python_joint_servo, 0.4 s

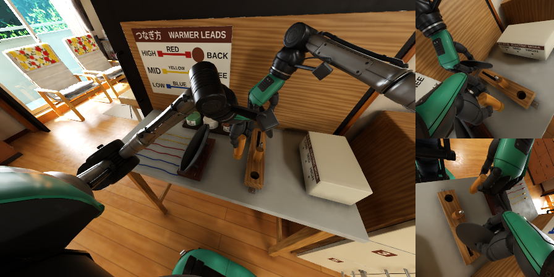R joints 99 7 -78 54 101 -91 -79, 572 16 170, 25 -20 -95, -54 78 -31, 12, tips 16 34 124, 23 61 125, 4 60 125, -12 56 122, -28 58 109. L joints 53 34 -39 133 43 -103 40, 430 68 170, 1 0 -100, -93 38 -1, 19, tips 15 -30 124, 21 -66 126, 4 -62 125, -13 -58 122, -28 -60 109. Torso joints 232. Base. Camera 142 33 465, 64 30 -71, 38 -92 -5
right.servo_j([1.719, 0.130, -1.368, 0.942, 1.763, -1.595, -1.386])
right.gripper.move(0.012)
right.move_thumb(0.016, 0.034, 0.124)
right.move_index(0.023, 0.061, 0.125)
right.move_middle(0.004, 0.060, 0.125)
right.move_ring(-0.012, 0.056, 0.122)
right.move_little(-0.028, 0.058, 0.109)
left.servo_j([0.931, 0.589, -0.677, 2.313, 0.753, -1.792, 0.704])
left.gripper.move(0.019)
left.move_thumb(0.015, -0.030, 0.124)
left.move_index(0.021, -0.066, 0.126)
left.move_middle(0.004, -0.062, 0.125)
left.move_ring(-0.013, -0.058, 0.122)
left.move_little(-0.028, -0.060, 0.109)
torso.move(0.232)
base.move(0.000, 0.000, 0.000)

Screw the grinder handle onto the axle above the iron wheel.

right.servo_j([1.808, 0.173, -1.477, 1.258, 1.670, -1.657, -1.463])
right.gripper.move(0.000)
right.move_thumb(0.016, 0.069, 0.107)
right.move_index(0.020, 0.038, 0.114)
right.move_middle(0.005, 0.048, 0.120)
right.move_ring(-0.012, 0.050, 0.119)
left.servo_j([0.825, 0.843, -0.367, 2.296, 1.077, -1.674, 0.410])
left.gripper.move(0.004)
left.move_thumb(0.017, -0.050, 0.117)
left.move_index(0.020, -0.053, 0.122)
left.move_middle(0.005, -0.056, 0.123)
